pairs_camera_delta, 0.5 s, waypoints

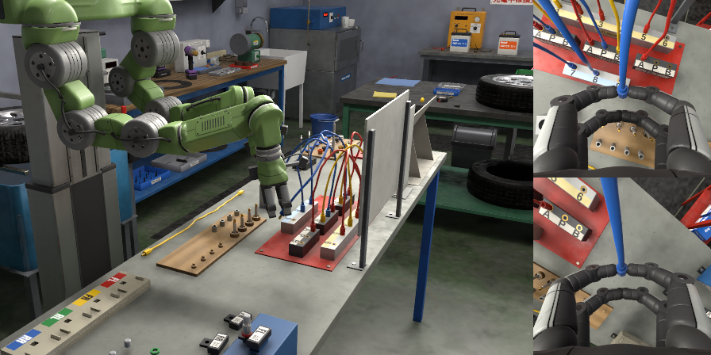R 29 90 1369, 15 92 35, 17 33 -93, 9, tips 18 -12 131, 18 13 131, -18 5 129, -18 -5 129. L 35 -1 1641, 44 87 21, -20 32 -92, 9, tips 19 13 131, 18 -12 131, -18 -5 129, -18 5 129. Base. Camera 720, 1 -94 -34

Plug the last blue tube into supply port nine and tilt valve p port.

R: position x=+2 y=+1 z=+12 grip=-9 thumb thumb_x=+0 thumb_y=+19 thumb_z=-13 index index_x=-3 index_y=-29 index_z=-25 middle middle_x=+0 middle_y=-26 middle_z=-22 ring ring_x=+0 ring_y=+25 ring_z=-22 | L: position x=-3 y=+33 z=+9 rotation rx=-0.1 ry=+3.2 rz=-0.7 grip=-9 thumb thumb_x=+0 thumb_y=-9 thumb_z=-6 index index_x=-1 index_y=+16 index_z=-9 middle middle_x=+0 middle_y=+12 middle_z=-7 ring ring_x=+0 ring_y=-12 ring_z=-8 | base forward=+0 left=+0 turn_left=+0.0
